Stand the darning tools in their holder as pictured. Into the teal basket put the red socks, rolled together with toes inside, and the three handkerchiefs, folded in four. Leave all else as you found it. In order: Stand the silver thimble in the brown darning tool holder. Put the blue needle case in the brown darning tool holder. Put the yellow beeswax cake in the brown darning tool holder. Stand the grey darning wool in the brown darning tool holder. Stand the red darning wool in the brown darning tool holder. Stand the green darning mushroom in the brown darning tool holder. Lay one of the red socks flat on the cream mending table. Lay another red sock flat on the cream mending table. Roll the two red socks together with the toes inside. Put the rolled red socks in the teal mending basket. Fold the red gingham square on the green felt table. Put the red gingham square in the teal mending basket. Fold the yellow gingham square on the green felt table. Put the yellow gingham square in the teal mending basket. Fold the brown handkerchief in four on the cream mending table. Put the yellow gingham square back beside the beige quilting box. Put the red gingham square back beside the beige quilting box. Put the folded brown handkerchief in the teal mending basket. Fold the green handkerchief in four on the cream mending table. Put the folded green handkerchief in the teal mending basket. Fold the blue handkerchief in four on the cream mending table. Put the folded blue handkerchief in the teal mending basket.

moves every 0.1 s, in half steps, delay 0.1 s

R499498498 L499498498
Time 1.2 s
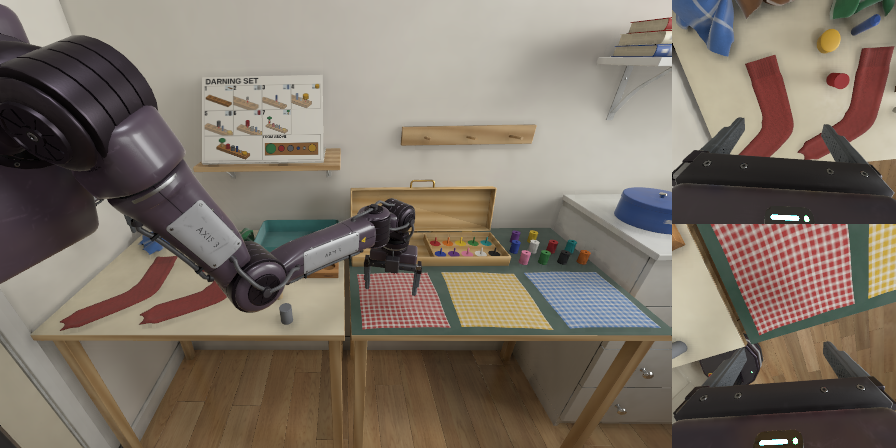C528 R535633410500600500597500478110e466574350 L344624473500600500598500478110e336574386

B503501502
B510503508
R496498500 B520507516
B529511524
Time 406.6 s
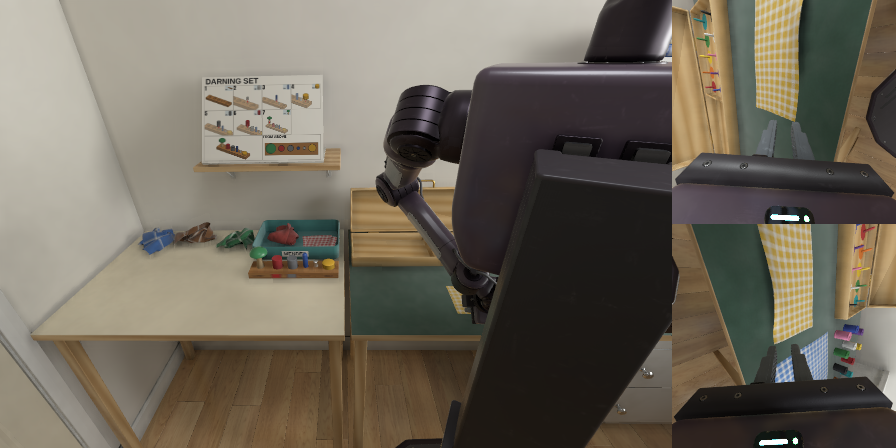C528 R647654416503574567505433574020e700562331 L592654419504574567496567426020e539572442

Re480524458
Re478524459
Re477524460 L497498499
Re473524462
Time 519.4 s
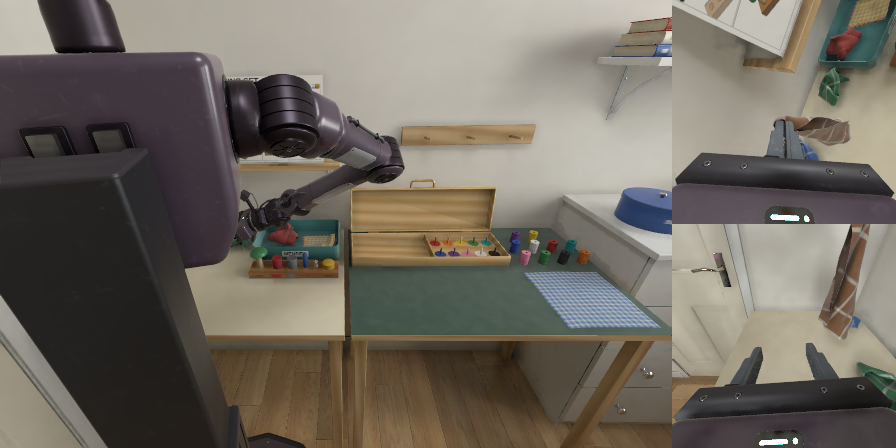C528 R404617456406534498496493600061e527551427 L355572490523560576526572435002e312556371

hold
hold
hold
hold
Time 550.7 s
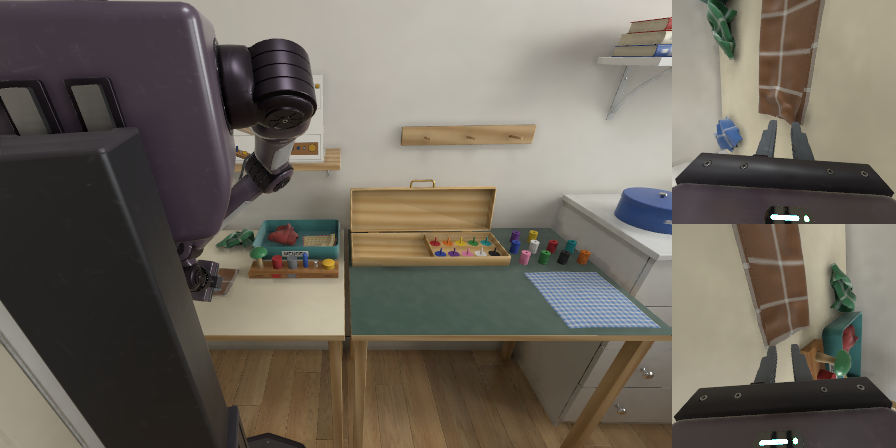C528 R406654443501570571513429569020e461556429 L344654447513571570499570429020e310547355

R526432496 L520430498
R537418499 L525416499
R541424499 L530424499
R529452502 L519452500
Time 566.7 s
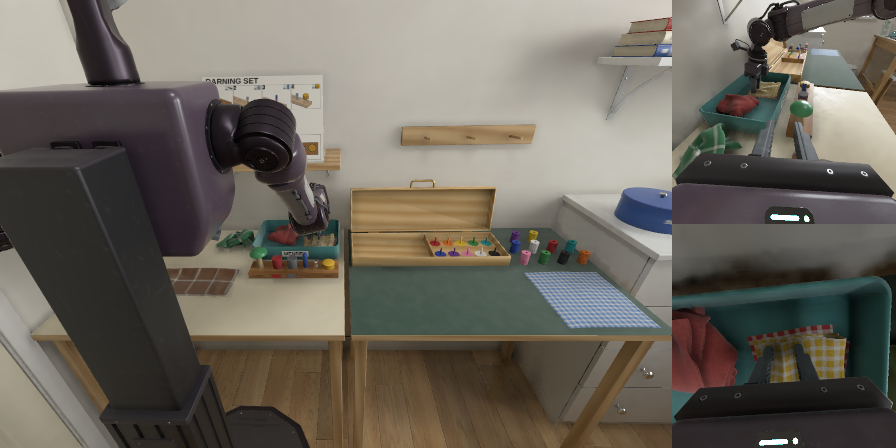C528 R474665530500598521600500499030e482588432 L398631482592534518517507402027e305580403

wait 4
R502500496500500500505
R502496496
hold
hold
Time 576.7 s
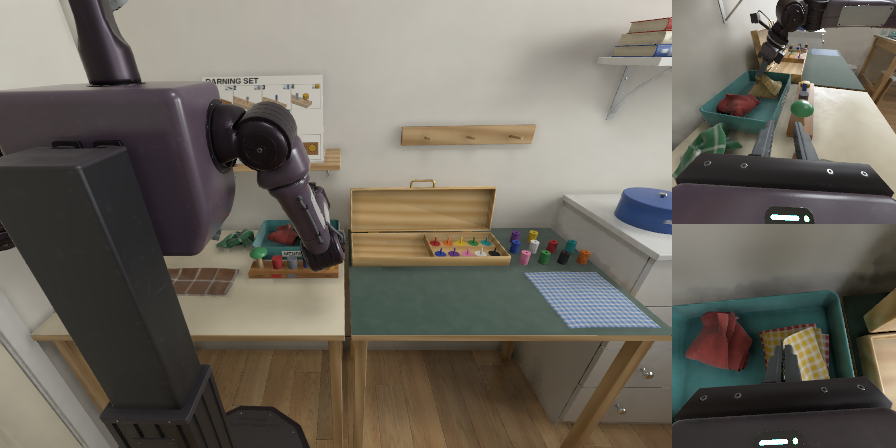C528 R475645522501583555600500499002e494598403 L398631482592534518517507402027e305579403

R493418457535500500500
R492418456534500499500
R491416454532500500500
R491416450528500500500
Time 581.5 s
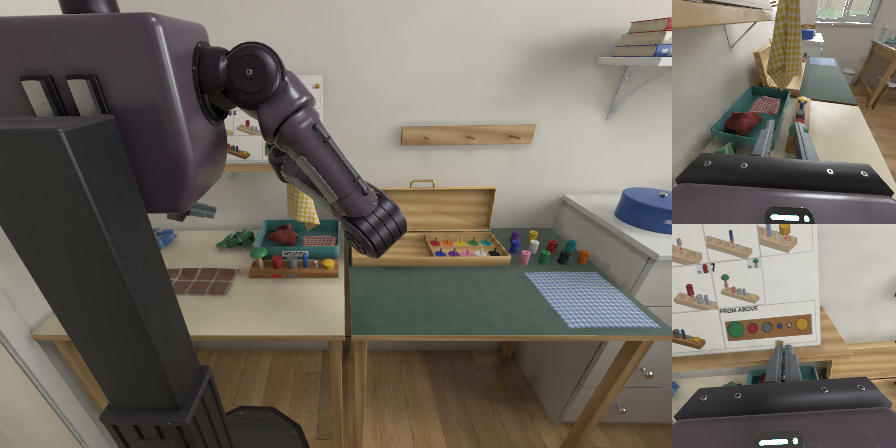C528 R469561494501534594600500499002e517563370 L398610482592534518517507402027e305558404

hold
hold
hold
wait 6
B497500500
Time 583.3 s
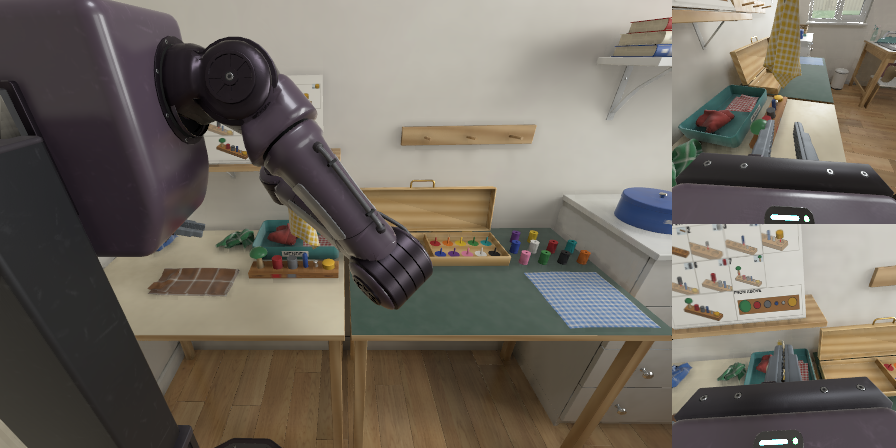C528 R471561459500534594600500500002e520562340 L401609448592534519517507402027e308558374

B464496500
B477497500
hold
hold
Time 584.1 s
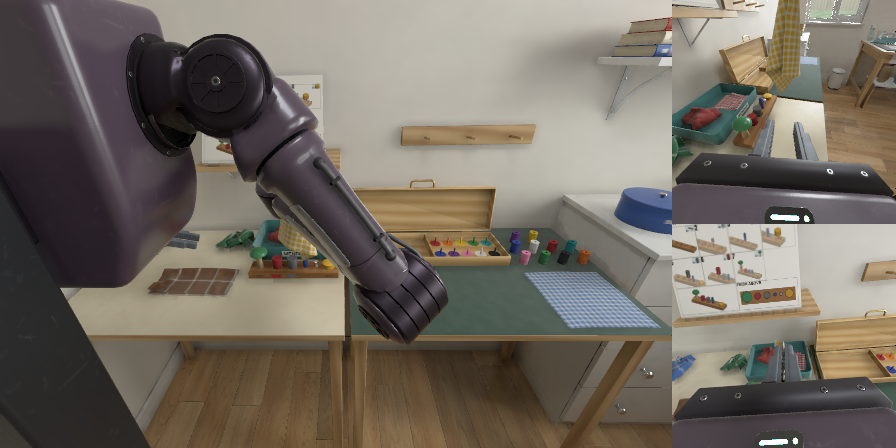C528 R472562449500534594600500499002e521563325 L402610437592534519517507402027e309559358

hold
hold
hold
hold
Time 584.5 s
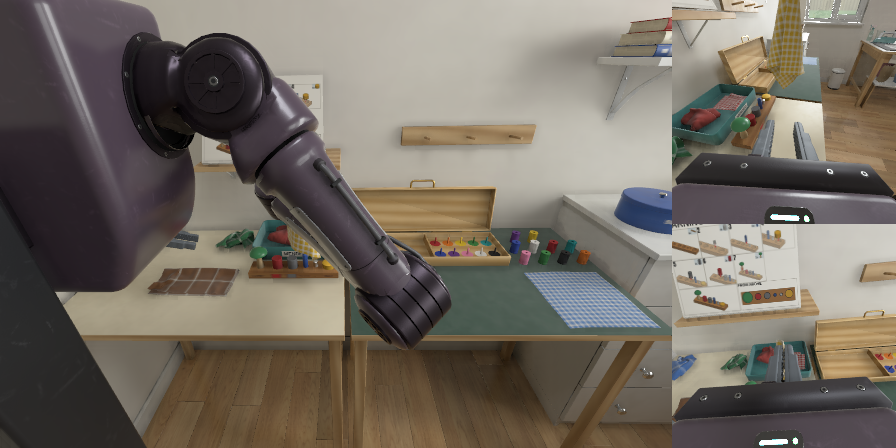C528 R473561447500534594600500500002e521563324 L402610435592534519517507402027e309558357

hold
hold
hold
hold
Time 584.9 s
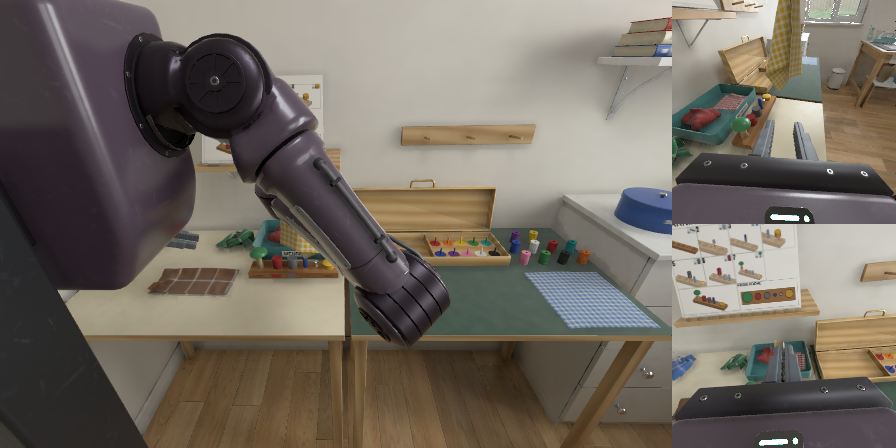C528 R472561447500534594600500500002e521563324 L402610435592534519517507402027e309558357

hold
hold
hold
hold
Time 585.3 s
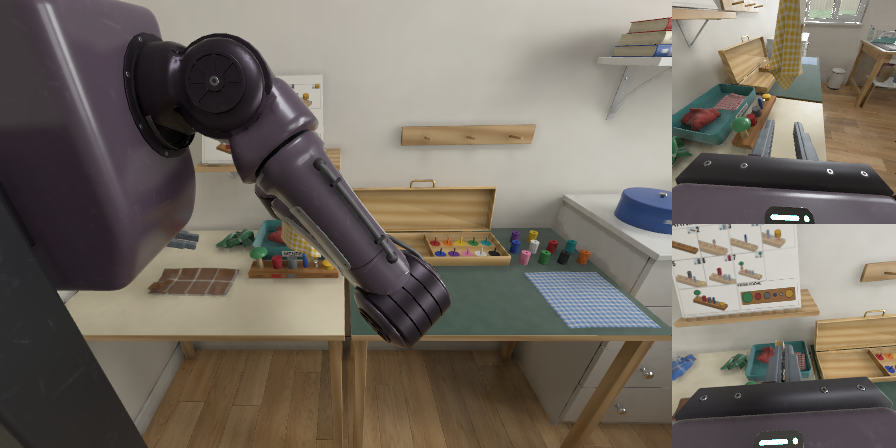C528 R473561448500534594600500500002e521563324 L402610435592534519517507402027e309558357

hold
hold
hold
hold
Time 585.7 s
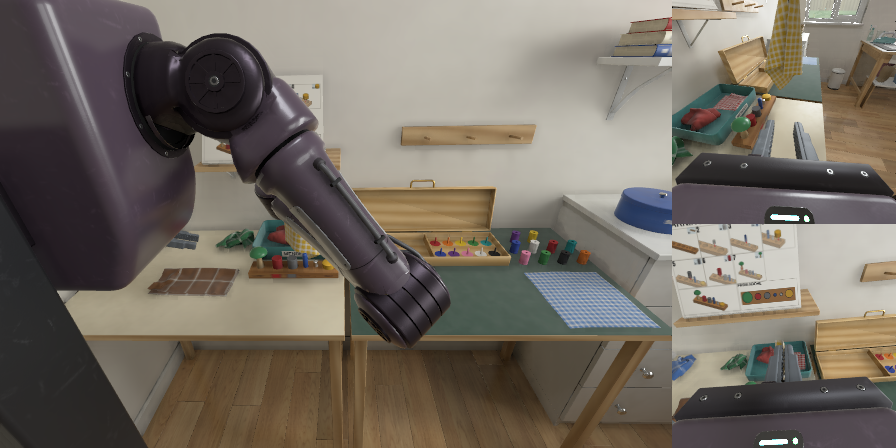C528 R472561447500534594600500500002e521563324 L402610435592534519517507402027e309558357

hold
hold
hold
hold
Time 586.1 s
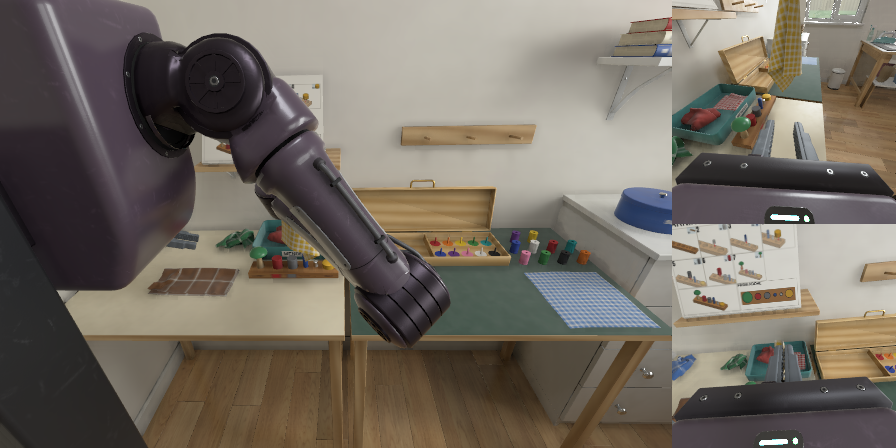C528 R472561447500534594600500500002e521563324 L402610435592534519517507402027e309558357

hold
hold
hold
hold
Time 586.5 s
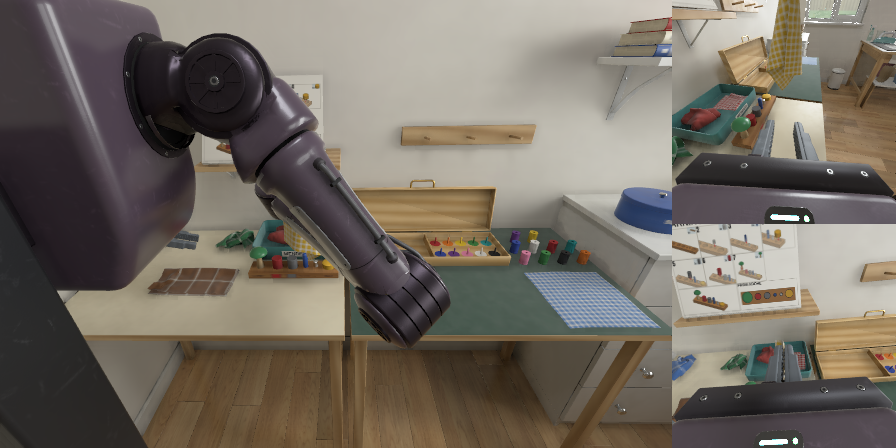C528 R473561447500534594600500500002e521563324 L402610435592534519517507402027e309558357

hold
hold
hold
hold
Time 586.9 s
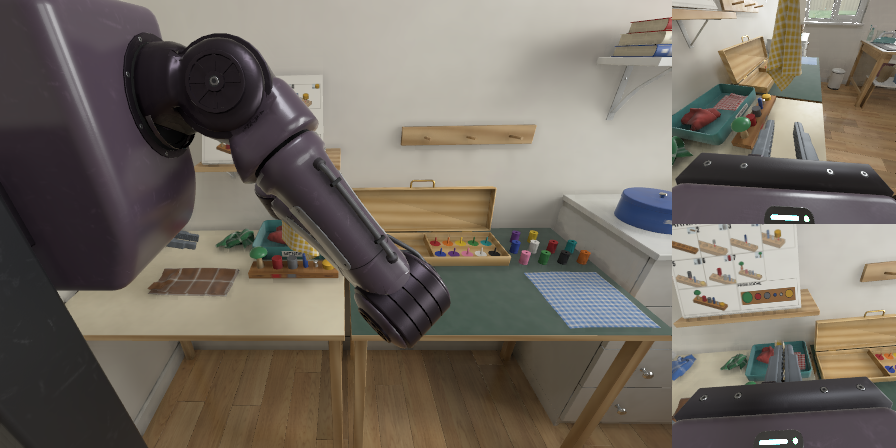C528 R472561447500534594600500500002e521563324 L402610435592534519517507402027e309558357

hold
hold
hold
hold
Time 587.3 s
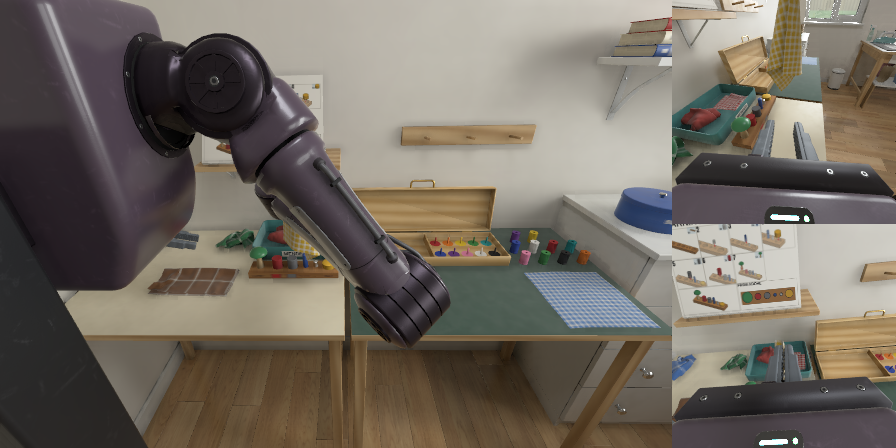C528 R473561447500534594600500500002e521563324 L402610435592534519517507402027e309558357

hold
hold
hold
hold
hold
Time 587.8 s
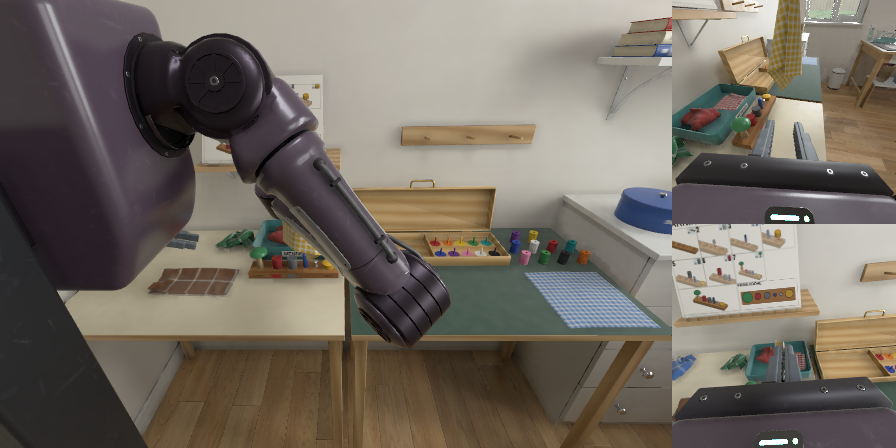C528 R472561447500534594600500500002e521563324 L402610435592534519517507402027e309558357

hold
hold
hold
hold
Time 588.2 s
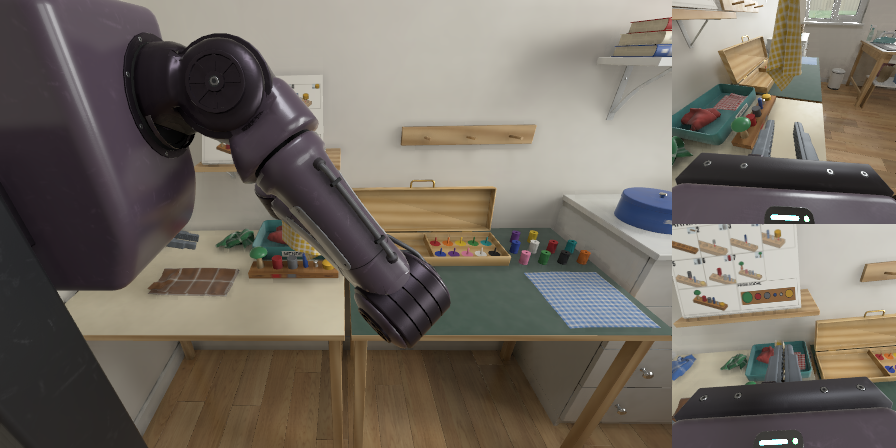C528 R472561447500534594600500500002e521563324 L402610435592534519517507402027e309558357

hold
hold
hold
R501498497500494500500
R499498498500488500500
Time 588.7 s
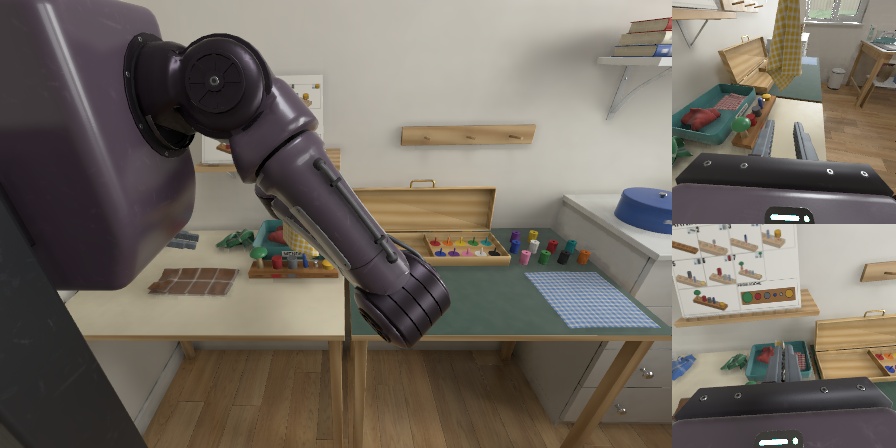C528 R472561447500534594600500500002e521563324 L402610435592534519517507402027e309558357

R498500497500482500500
R496500498500480500500
R496500498500478500500
R495498499500474500500
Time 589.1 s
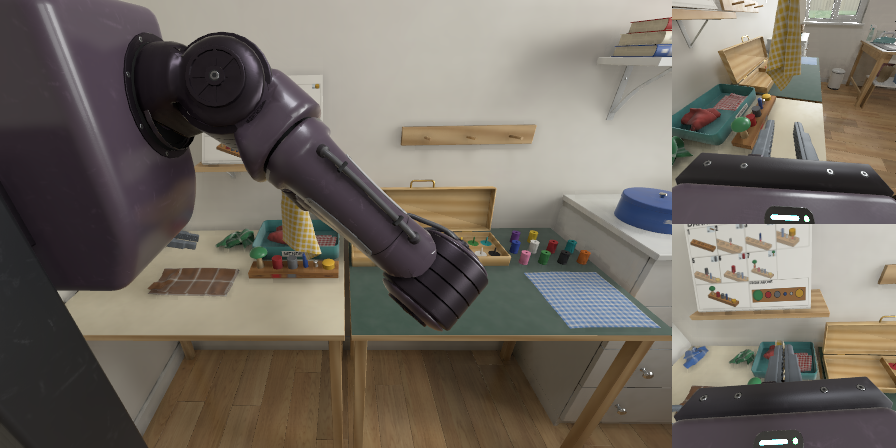C528 R472561448488534593599500513002e530554323 L402610435592534519517507402027e309558357

R495498499500472500500
R495500499500470500500e534450510
R495500499500468500500
R495498499500468500500
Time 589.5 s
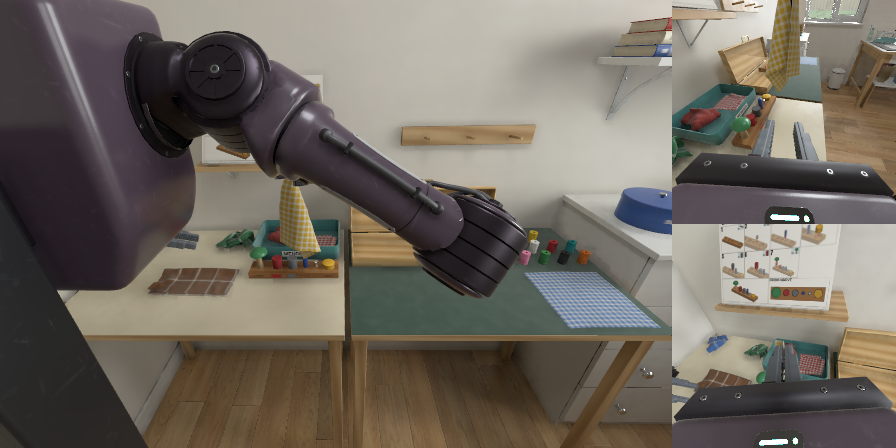C528 R471561448468534588594500534002e537543323 L402610435592534519517507402027e309558357

R495498499500466500500
R493498500500464500500
R493498500500464500500
R493498500500464500500
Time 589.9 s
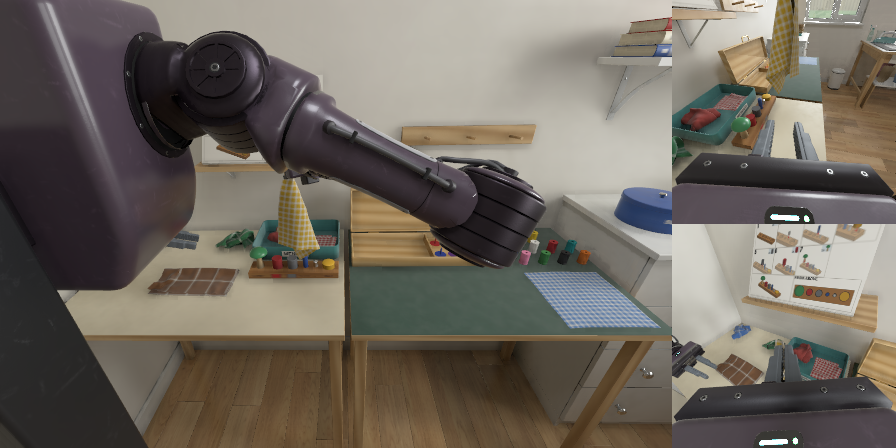C528 R469561448446534577582500558002e542536327 L402610435592534519517507402027e309558357

R492498498500464500500e523462542
R494498497500464500500
R492498498500464500500
R495498499500466500500
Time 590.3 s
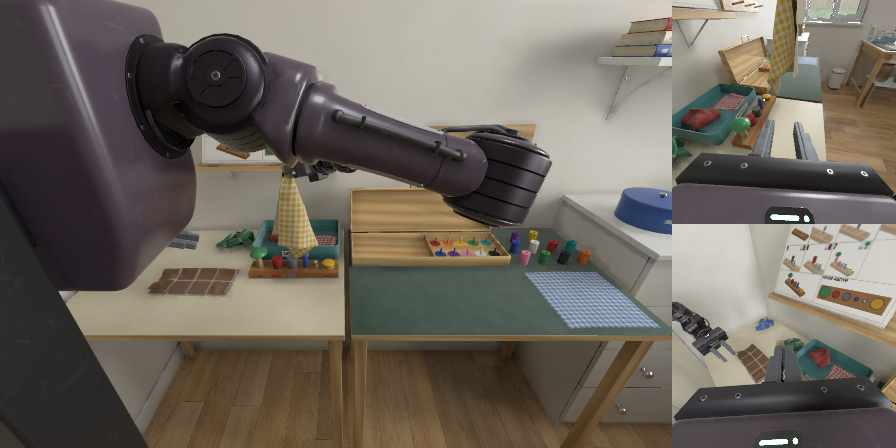C528 R468561448427534559563501578002e546529335 L402610435592534519517507402027e309559357

R497498499502468499500e505482548
R498498497502470499500
R495498496500470500500
R492498495500470500500
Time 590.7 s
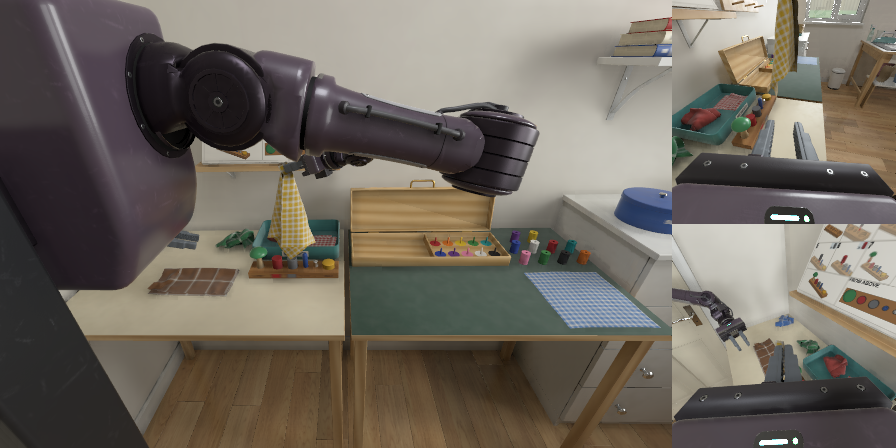C528 R467562449415534540543500590002e548524345 L402610436592534519517507402027e309558357

R492496498500472500500
R492496498500474500500
R494498497500476500500
R495498499500478500500
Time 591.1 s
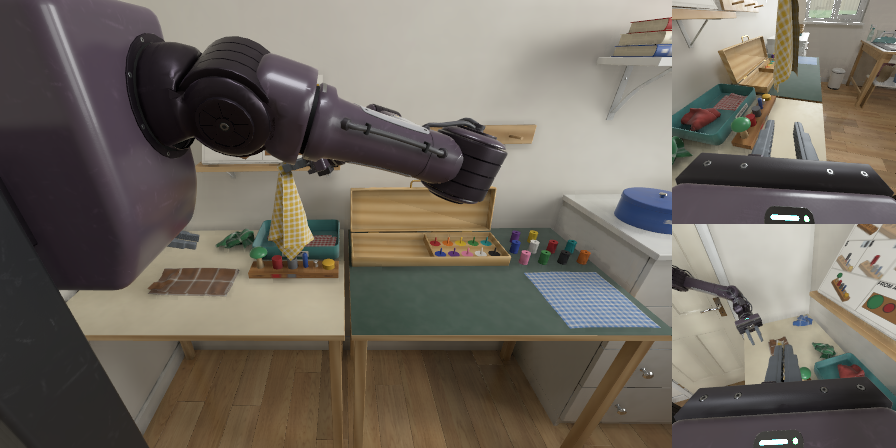C528 R466561449408534522523500597002e545531356 L402610435592534519517507402027e309558357

R496498498500480500500
R495498496500484500500
R496498498500490500500
hold
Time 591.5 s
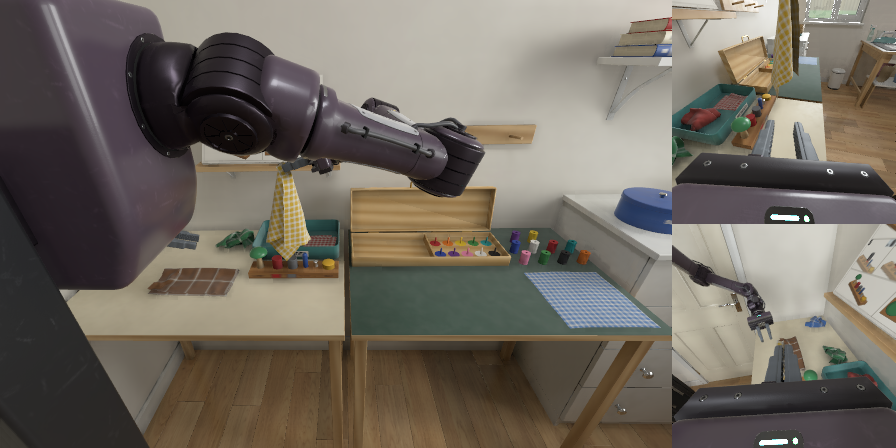C528 R465561449406534509510500600002e542532365 L402610436592534519517507402027e309558357

hold
hold
R500498496
hold
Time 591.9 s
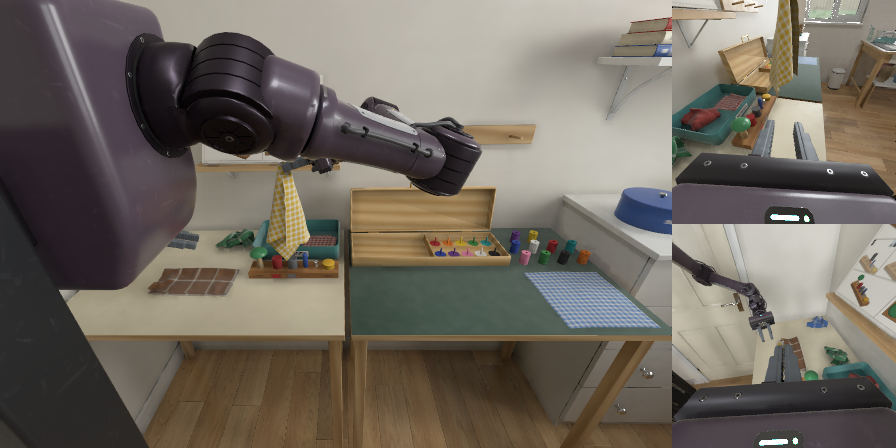C528 R465561449406534508509500600002e541532366 L402610435592534519517507402027e309558357

hold
hold
hold
hold
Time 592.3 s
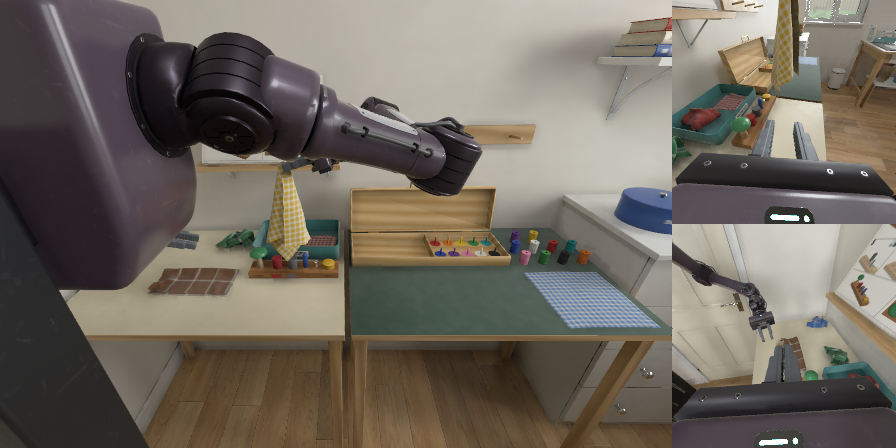C528 R465561449406534508509500600002e541532366 L402610435592534519517507402027e309558357

hold
hold
hold
hold
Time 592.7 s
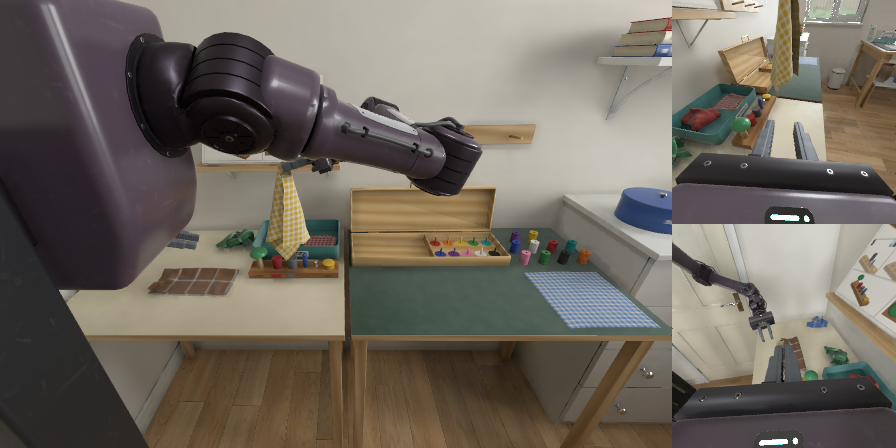C528 R465561449406534508509500600002e541532366 L402610435592534519517507402027e309558357

hold
hold
hold
hold
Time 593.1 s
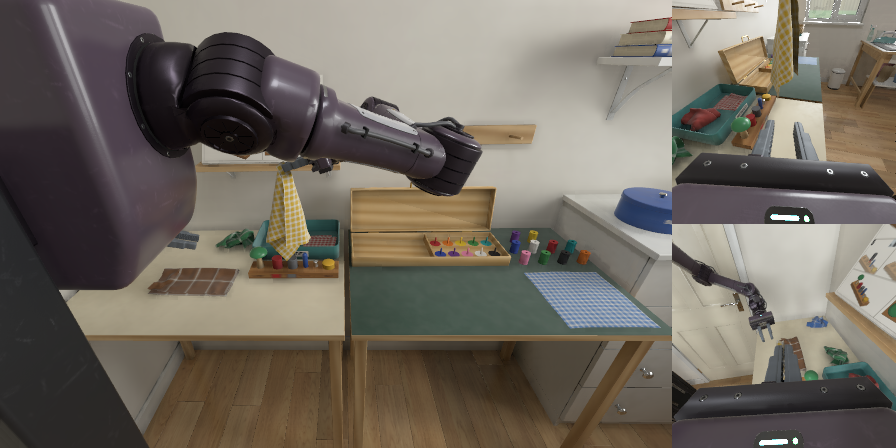C528 R465561449406534508509500600002e541532366 L402610435592534519517507402027e309558357

hold
hold
L505498497
L514500496499498498500
L527500495501494497500
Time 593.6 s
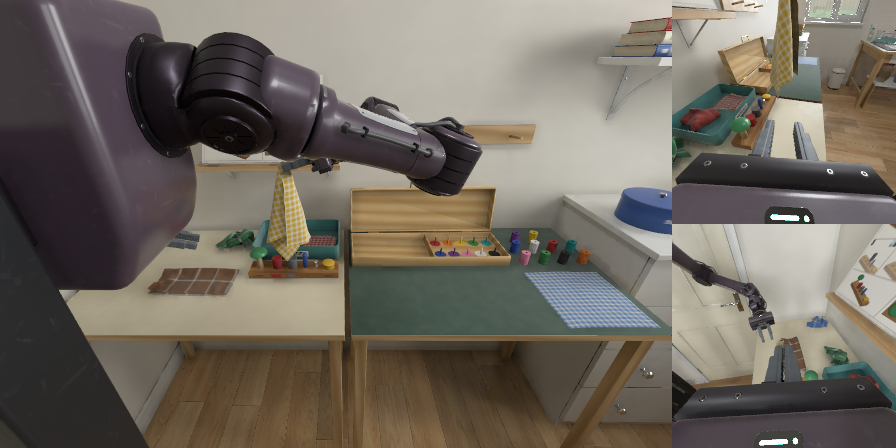C528 R465561449406534508509500600002e541532366 L403610435592534519518507402027e309559357

L541500494501492497500
L553498495500492496500
L561498494499490494500
L568500493499488494500
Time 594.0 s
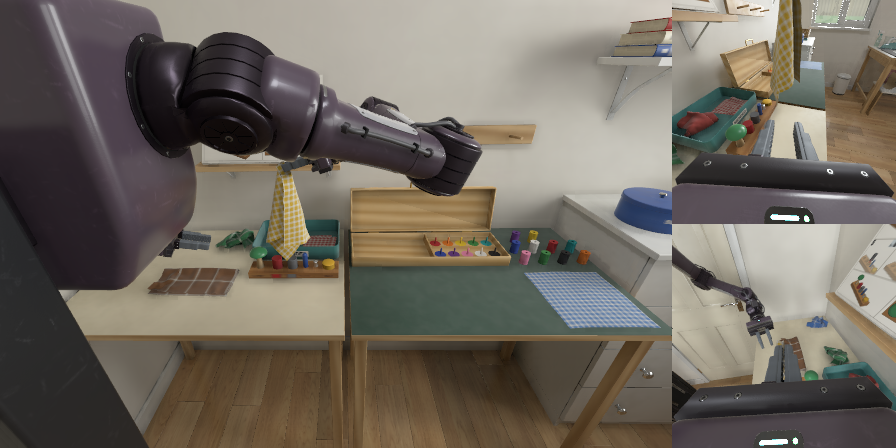C528 R465561449406534508509500600002e541532366 L413610435592531524523506403027e313563355

L572500492499488494500
L575500493499488494500
L576500495501486495500
L575502493501486495500
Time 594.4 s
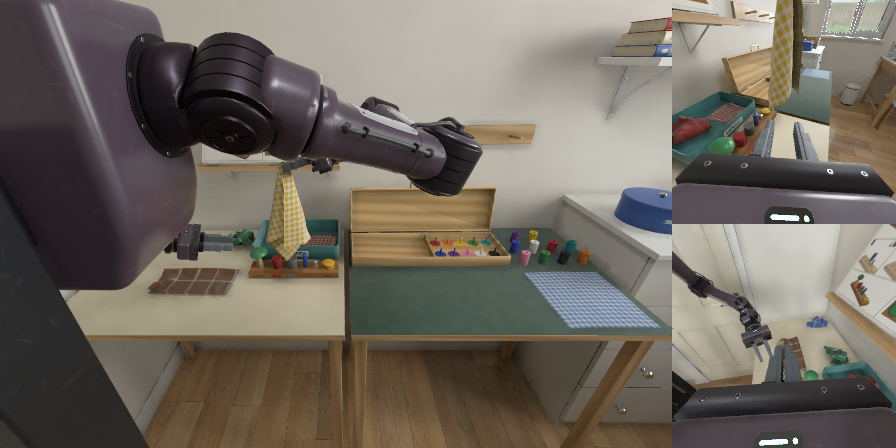C528 R465561449406534508509500600002e541532366 L429610434591527532532504405027e322570353

L574500491499488494500
L568500493499488494500
L560500492500488496500
L552500493500490496500
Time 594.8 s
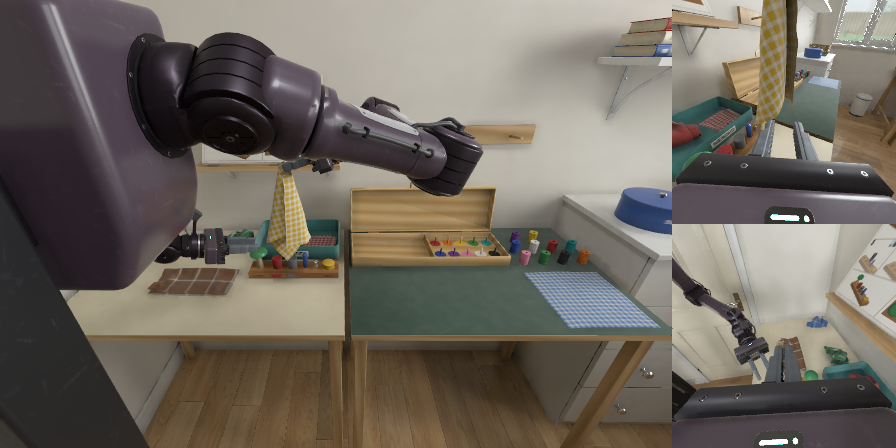C528 R466561449406534508509500600002e541532366 L446611433589523540541502409027e334576350

L542498496500492496500
L528498497
L517500497499498498500
L507500496
